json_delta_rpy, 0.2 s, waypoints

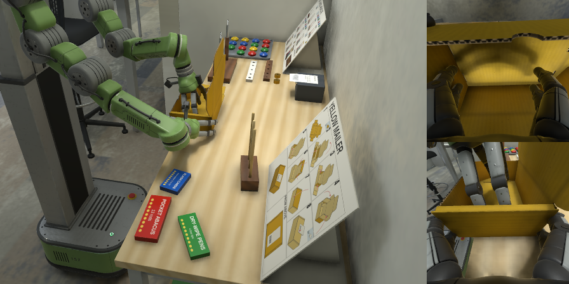R 527 -88 879, -2 91 -42, 100 2 0, 126, tips 19 -84 137, 18 83 140, -18 77 143, -18 -84 140. L 530 -9 892, 29 0 -96, 5 100 1, 126, tips 18 71 146, 18 -78 144, -18 -75 145, -18 71 147. Base. Camera 800 -1158 1583, -15 80 -58, 98 19 2

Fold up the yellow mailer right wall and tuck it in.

{"right": {"position": {"x": -2.3, "y": 4.0, "z": -5.2}, "rotation": {"roll": -0.5, "pitch": 0.5, "yaw": 0.3}, "thumb": {"thumb_x": 0.4, "thumb_y": 15.0, "thumb_z": 6.4}, "index": {"index_x": 0.0, "index_y": -30.6, "index_z": 10.7}, "middle": {"middle_x": 0.0, "middle_y": -44.7, "middle_z": 6.9}, "ring": {"ring_x": 0.0, "ring_y": 50.0, "ring_z": 10.1}}, "left": {"position": {"x": 3.5, "y": -5.4, "z": 18.3}, "rotation": {"roll": -1.6, "pitch": -11.8, "yaw": -2.9}, "thumb": {"thumb_x": 0.0, "thumb_y": -0.1, "thumb_z": 0.1}, "index": {"index_x": 0.0, "index_y": -10.0, "index_z": -5.0}, "middle": {"middle_x": 0.0, "middle_y": -13.0, "middle_z": -6.0}, "ring": {"ring_x": 0.0, "ring_y": -0.7, "ring_z": 0.7}}, "base": {"forward": -0.1, "left": 0.2, "turn_left": 0.0}}
